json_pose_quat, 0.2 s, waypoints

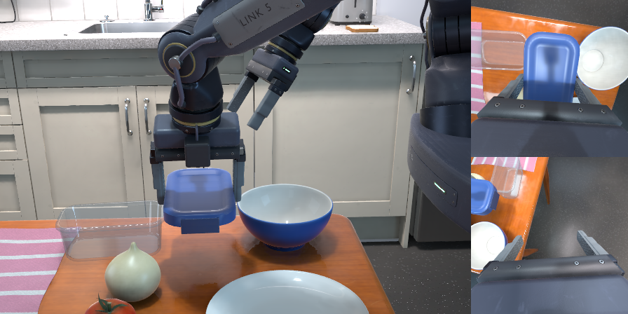R 476 -148 155, 54 17 -82, 30 -96 0, 110. L 550 120 114, 2 -26 -96, -100 -5 0, 97. Camera 509 849 433, -1 -94 -34, -100 2 -1
{"right": {"position": [0.476, -0.148, 0.155], "rotation": [0.045, -0.944, -0.143, -0.294], "gripper": 0.110}, "left": {"position": [0.550, 0.120, 0.114], "rotation": [0.091, 0.717, -0.684, 0.098], "gripper": 0.097}}

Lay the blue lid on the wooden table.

{"right": {"position": [0.477, -0.147, 0.155]}, "left": {"position": [0.550, 0.121, 0.075], "rotation": [0.087, 0.723, -0.679, 0.097], "gripper": 0.087}}
